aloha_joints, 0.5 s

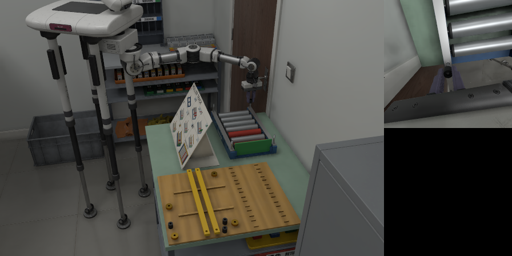R joints -43 93 98 51 -98 -86 47, 887 209 107, 0 -1 -100, -81 -58 1, 19. Torso joints 675. Base. Camera 1233 -1735 1169, -29 79 -54, 94 34 -2
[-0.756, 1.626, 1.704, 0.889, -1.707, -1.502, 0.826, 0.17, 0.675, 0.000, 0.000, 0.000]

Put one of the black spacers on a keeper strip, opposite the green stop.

[-0.748, 1.620, 1.705, 0.876, -1.703, -1.503, 0.830, 0.09, 0.675, 0.000, 0.000, 0.000]
